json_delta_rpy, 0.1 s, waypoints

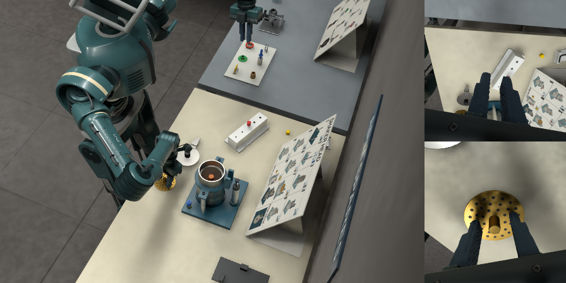R 263 -167 877, -6 -14 -99, 93 -36 -1, 37. L 361 354 1166, 15 -22 -96, 98 -11 18, 15. Base. Camera 722 -957 2294, -21 57 -79, 92 38 3

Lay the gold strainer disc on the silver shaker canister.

{"right": {"position": {"x": 0.6, "y": -0.5, "z": 0.2}, "grip": 0.00}, "left": {"position": {"x": -0.3, "y": -0.6, "z": -0.3}}, "base": {"forward": 0.1, "left": -0.4, "turn_left": 0.0}}
